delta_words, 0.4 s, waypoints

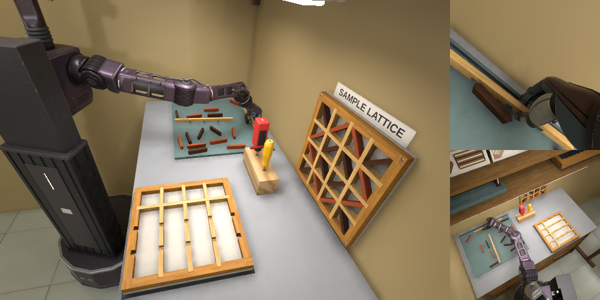R 170 579 1000, 0 100 1, 98 -1 17, 7, tips 12 29 105, 21 49 106, 5 49 105, -8 33 50, -18 33 45. Base. Camera 614, 3 61 79, 100 -5 0

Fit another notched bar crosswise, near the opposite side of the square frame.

R left 22 up 39 near 14 ccw 10 tipright 1 close 7t502514495i498493498m500495498r500501499l500501499 B500500500
